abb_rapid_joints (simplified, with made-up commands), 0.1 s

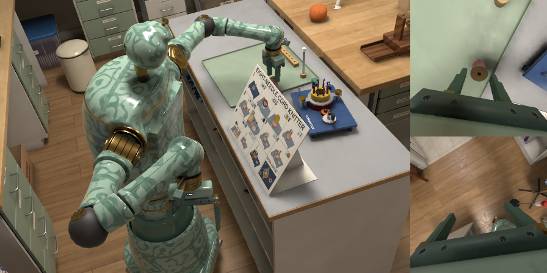R joints 156 77 -124 137 -146 148 -113, 345 -399 283, 10 -41 -91, -96 -26 1, 110. L joints 44 85 -45 85 115 -95 69, 407 586 68, 0 0 -100, 66 -75 0, 52. Torso joints 282. Base. Camera 659 -1030 1241, -27 69 -68, 96 25 -12
T_ROB_R: MoveAbsJ [156.1,76.9,-124.3,136.5,-146.0,147.8,-113.1], v10, fine, tool0;
T_ROB_R: g_MoveTo 110.0;
T_ROB_L: MoveAbsJ [44.1,84.7,-44.8,85.1,115.2,-95.3,68.7], v10, fine, tool0;
T_ROB_L: g_MoveTo 52.0;
Set_torso [281.8];
Set_base [0.0,0.0,0.0];

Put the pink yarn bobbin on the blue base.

T_ROB_L: MoveAbsJ [42.1,83.2,-45.8,83.9,112.6,-91.2,66.9], v150, fine, tool0;
Set_base [0.1,0.0,0.0];
